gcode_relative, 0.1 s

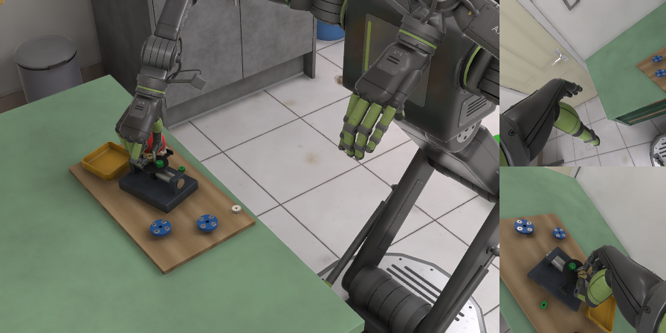R 502 -298 901, 0 0 -100, 93 37 0, 6, tips 18 31 106, 18 61 108, 6 44 65, -10 40 59, -21 40 53. L 379 189 1184, 0 0 -100, -100 0 0, 96, tips 15 12 123, 21 -106 124, 4 -106 125, -13 -107 122, -28 -104 102. Base. Camera 1082 762 1847, -48 -60 -63, -76 65 -3

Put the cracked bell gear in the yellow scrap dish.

T1 G91 G1 X0.1 Y0.0 Z13.8 A0.0 B0.0 C0.0 S2.3
